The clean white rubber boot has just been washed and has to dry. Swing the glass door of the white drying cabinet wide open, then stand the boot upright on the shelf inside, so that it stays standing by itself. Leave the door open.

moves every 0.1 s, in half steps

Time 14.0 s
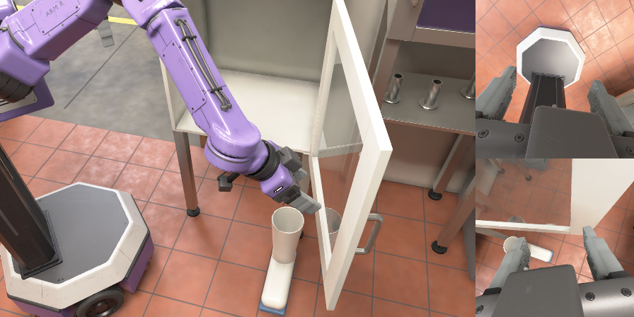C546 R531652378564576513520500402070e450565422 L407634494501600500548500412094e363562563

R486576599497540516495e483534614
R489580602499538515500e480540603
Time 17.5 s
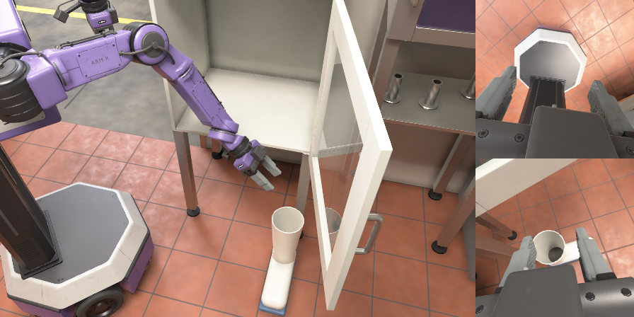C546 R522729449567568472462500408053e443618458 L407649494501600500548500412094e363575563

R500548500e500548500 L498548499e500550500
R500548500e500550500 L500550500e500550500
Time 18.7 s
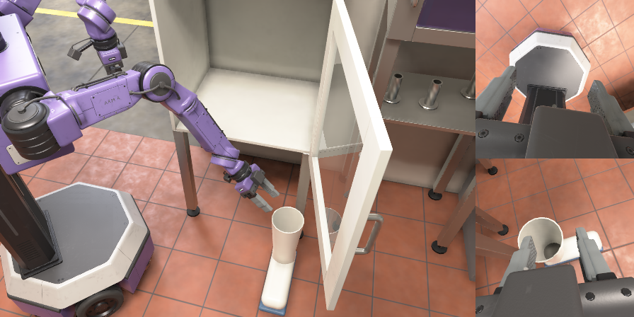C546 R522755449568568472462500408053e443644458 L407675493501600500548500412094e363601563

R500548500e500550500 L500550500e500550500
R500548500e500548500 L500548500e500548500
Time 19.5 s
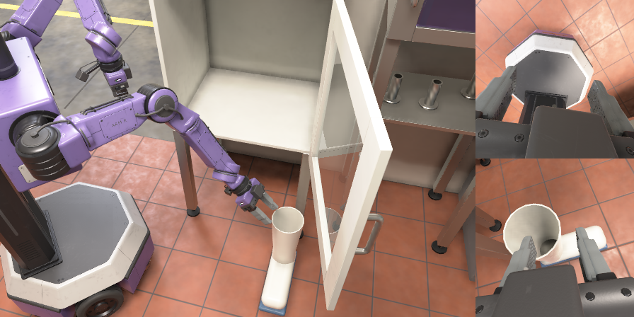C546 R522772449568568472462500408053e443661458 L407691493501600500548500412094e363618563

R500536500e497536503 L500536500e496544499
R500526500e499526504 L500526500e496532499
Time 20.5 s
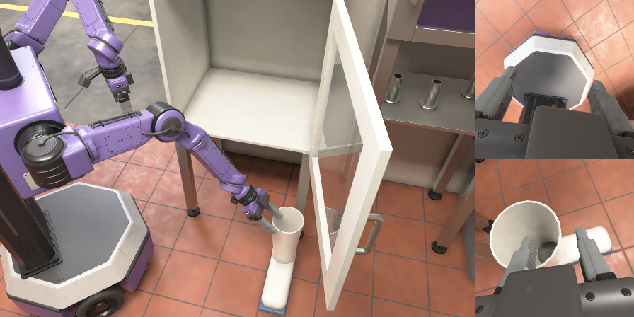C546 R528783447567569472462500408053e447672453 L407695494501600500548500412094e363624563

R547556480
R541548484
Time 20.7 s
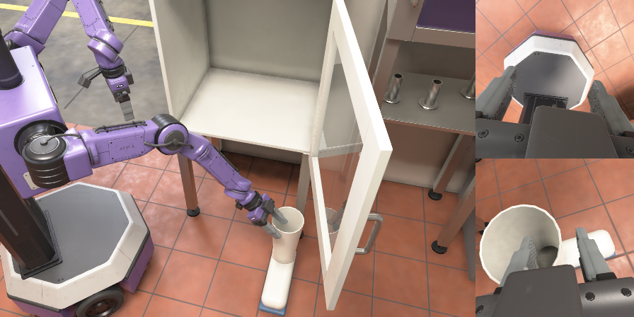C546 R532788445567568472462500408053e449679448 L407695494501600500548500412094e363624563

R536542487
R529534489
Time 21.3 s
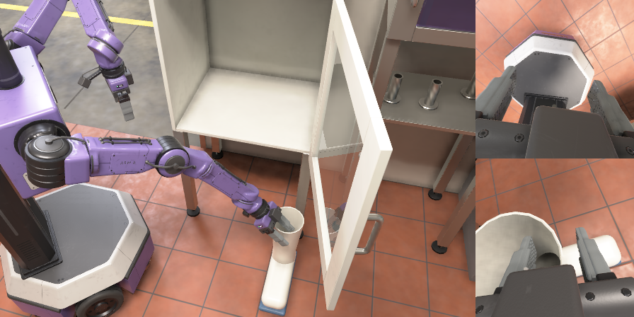C546 R537794443567568472462500408053e449692440 L407695494501600500548500412094e363624563

R500500500500500500460
R502500501500500500460
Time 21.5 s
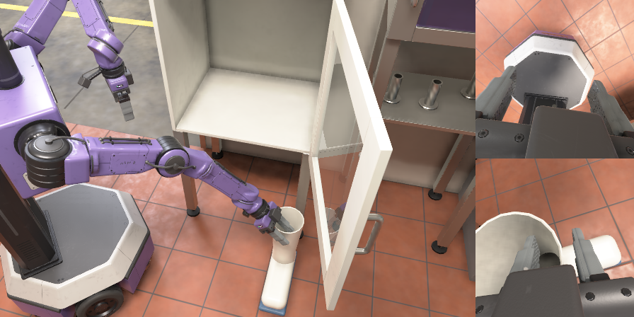C546 R537794443567568472462500408029e449692440 L407695494501600500548500412094e363624563

R500500500500500500460
R500500500500500500480
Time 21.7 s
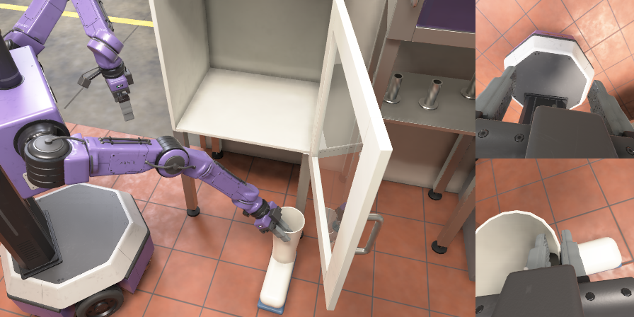C546 R537794443568569473462501407018e449692440 L407695493501600500548500412094e363624563

R499500497
R504504499498500499500
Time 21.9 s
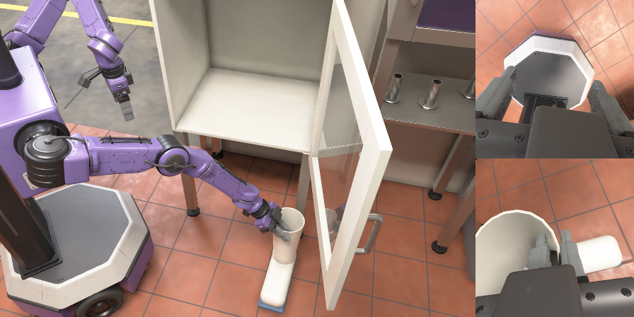C546 R537794443567569474462502407017e449691440 L407695493501600500548500412094e363624563

hold
hold
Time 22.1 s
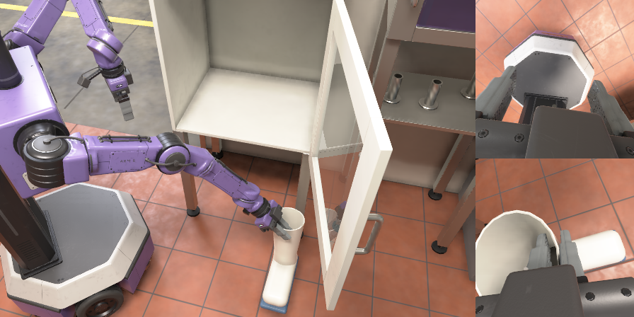C546 R537792444567570476463503407016e450689440 L407695493501600500548500412094e363624563

R500514494
R496510501
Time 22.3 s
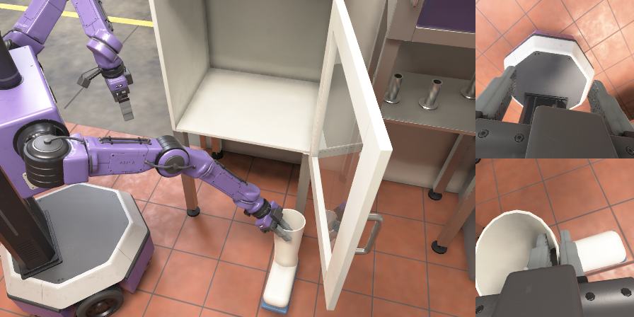C546 R537793443566571477463504407016e449691439 L407695493501600500548500412094e363624563

hold
R506504496495502496500
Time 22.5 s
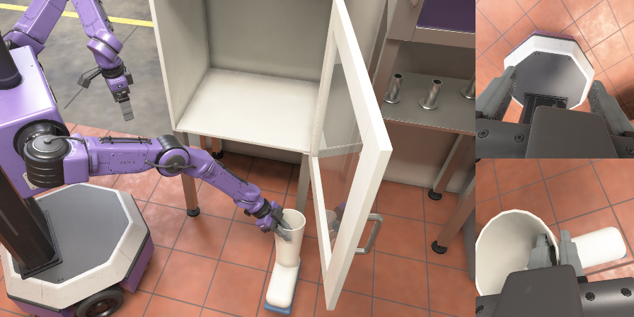C546 R538793443567569475462503408016e450691439 L407695494501600500548500412094e363624563

hold
hold
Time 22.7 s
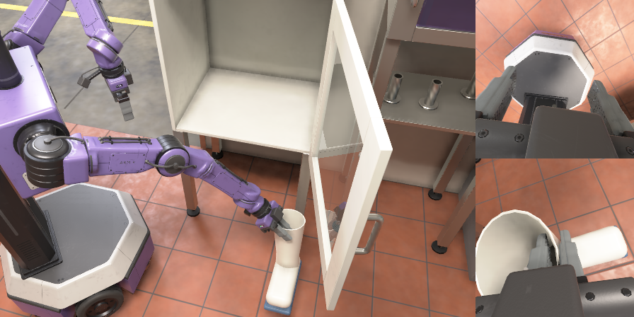C546 R538793442567569474461503408016e450691439 L407695494501600500548500412094e363624563

R501506498498500499500
R503504499
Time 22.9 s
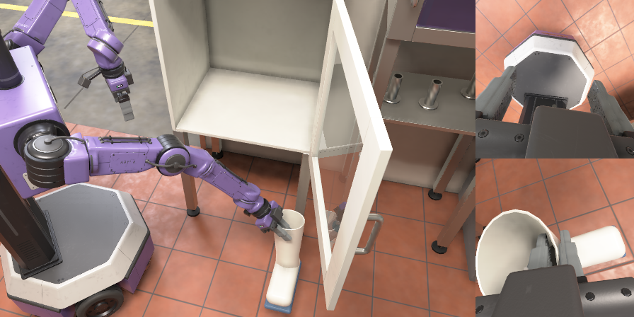C546 R538793443567570474462503408015e450691440 L407695494501600500548500412094e363624563

R501500498498500499504
R504500501499500497500
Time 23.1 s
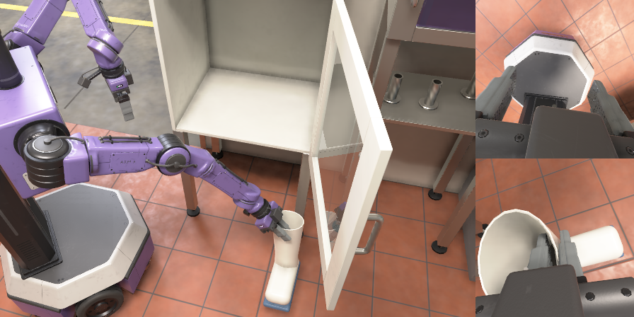C546 R538793443566570475462503408015e450690440 L407695493501600500548500412094e363624563

hold
R499498502499500497500
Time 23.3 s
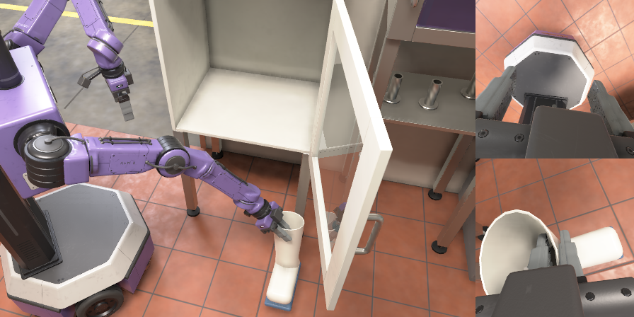C546 R538793443567569474462503408015e450691439 L407695493501600500548500412094e363624563

R501496503
R503498503499500497500
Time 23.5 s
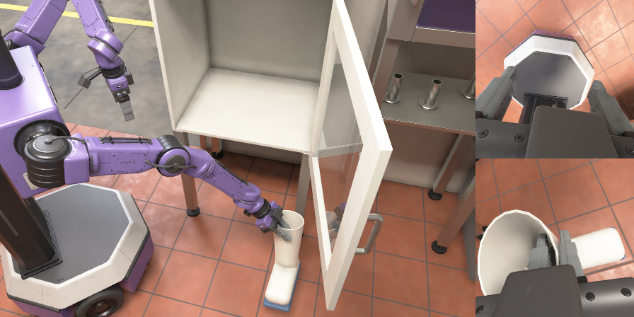C546 R538793443567569474461503408015e450691440 L407695494501600500548500412094e363624563

R502496501
R501486504
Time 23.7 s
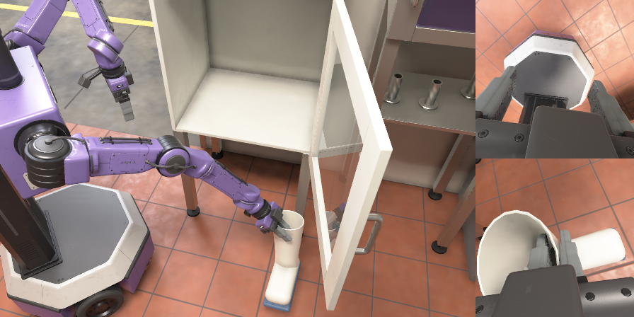C546 R538793443568569475462504408016e449691440 L407696493501600500548500412094e363624563

R496470507496498501500
R489450507494498500500
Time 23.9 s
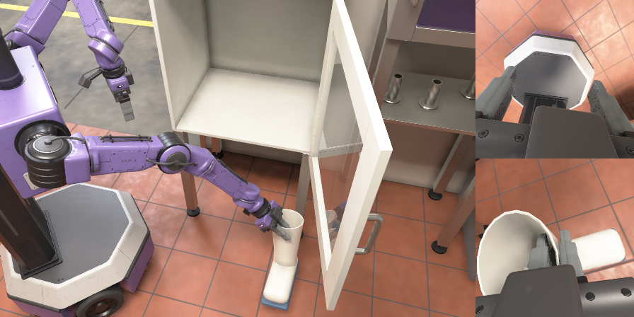C546 R537792443567570475462503408016e450689440 L407696493501600500548500412094e363624563

R485428512493496496500
R478418516493496496500
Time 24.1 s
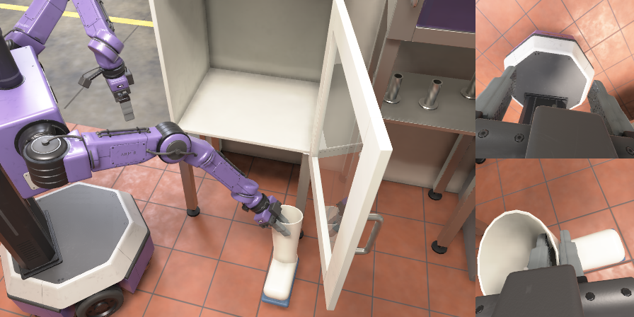C546 R536786445568569475464502407016e450682444 L407696493501600500548500412094e363624563

R473424518494496498500
R477440513496496499500
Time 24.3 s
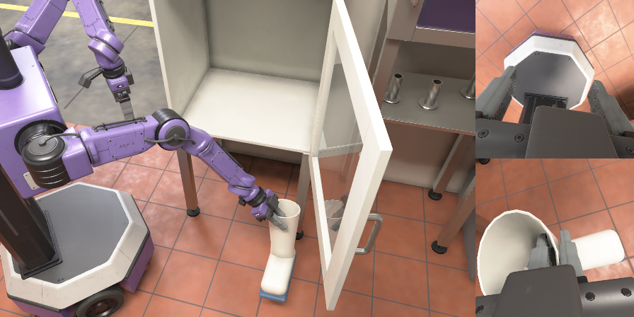C546 R533780446568569475465501407016e450674448 L407696494501600500548500412094e363624563

R484460509497496497500
hold
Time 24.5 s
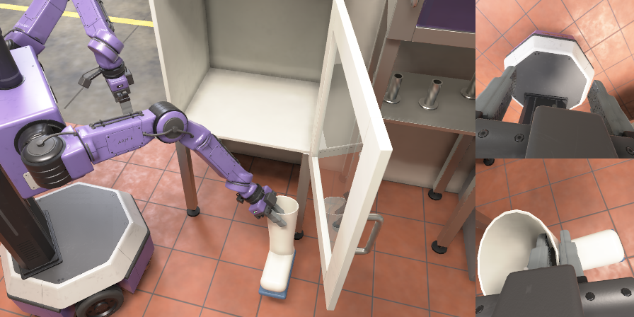C546 R533778447569568476466502406016e449670450 L407696493501600500548500412094e363624563

hold
hold
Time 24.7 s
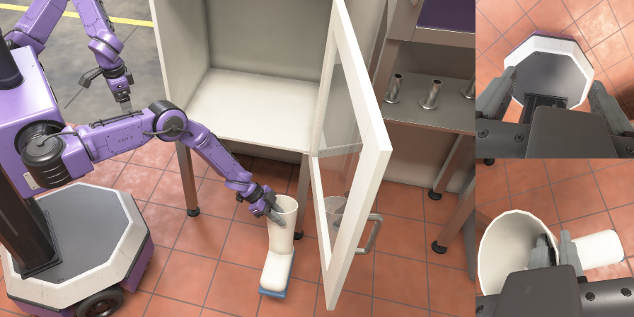C546 R532777447569568476466501406016e449669450 L407696493501600500548500412094e363624563

hold
R498494499496500499500
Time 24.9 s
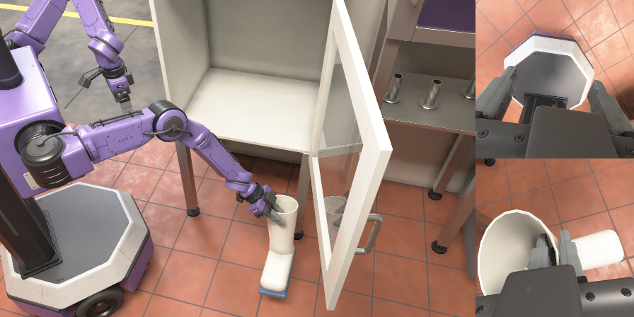C546 R532777447569568476466501406016e449669450 L407696493501600500548500412094e363624563

hold
R498494499496500499500
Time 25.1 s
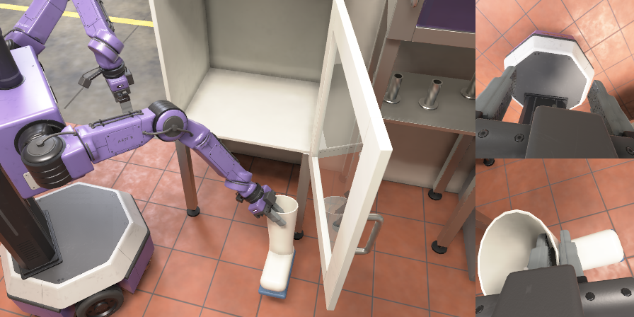C546 R532777447569568476466501406016e449669450 L407696493501600500548500412094e363624563

hold
hold
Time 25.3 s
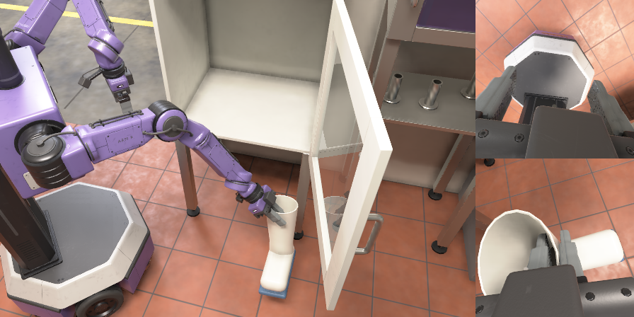C546 R532777447569568475466501406016e449669450 L407696493501600500548500412094e363624563

R495488503496494499500
R491478508496488499500
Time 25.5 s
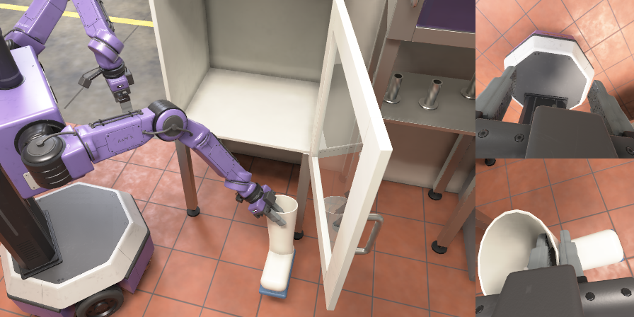C546 R532776447570568477468501405016e449669451 L407696493501600500548500412094e363624563

R481464513496476499500
R474452515496468501500
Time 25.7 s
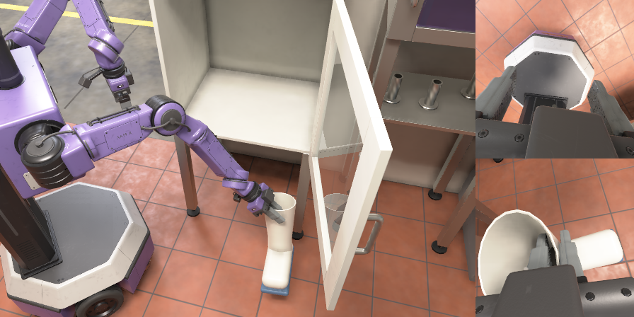C546 R531774449572568482475501403016e447666452 L407696494501600500548500412094e363624563

R468442515494462500500e489424509
R465438516493458502500e503418486
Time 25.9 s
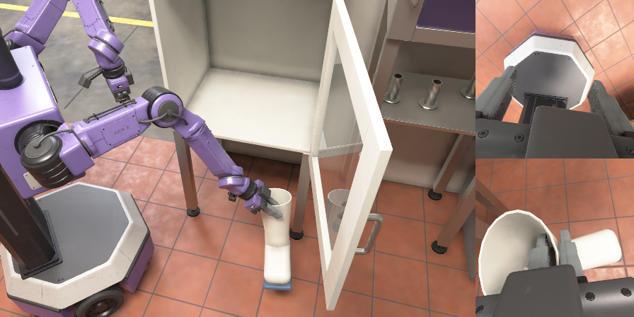C546 R528769450573567490487500401016e447660453 L407696494501600500548500412094e363624563

R464434520496456501500e507416473
R465432524497454501500e509416461
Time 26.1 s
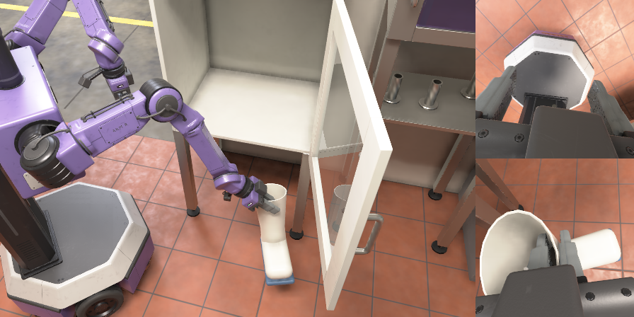C546 R525764452574568500501500400015e448653450 L407696493501600500548500412094e363624563

R464428526496454501500e504416455
R466424527496454501500e502418450
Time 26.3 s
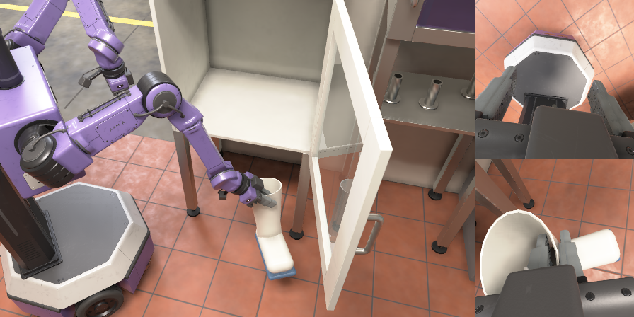C546 R522758455572568510515499401015e449645446 L407696493501600500548500412094e363624563

R466418527496456499500e497420446
R468414527497456497500e492420441
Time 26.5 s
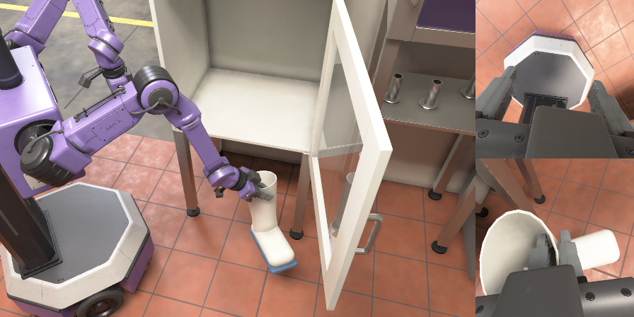C546 R519751457570569520528500404015e449638441 L407696494501600500548500412094e363624563

R465410528497454497500e489422433
R467406529497454497500e483424425
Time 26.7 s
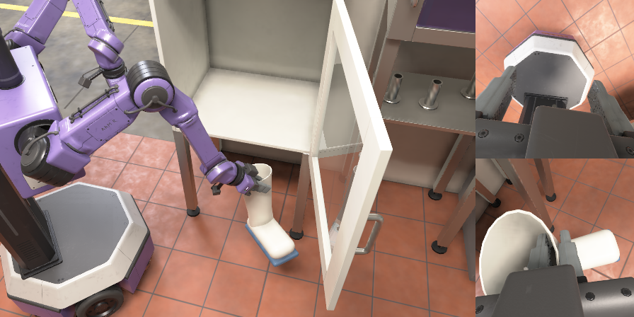C546 R516744459566569529541499409015e448631434 L407696494501600500548500412094e363624563

R467398529497454497500e478426415
R470394528497454495500e473430405
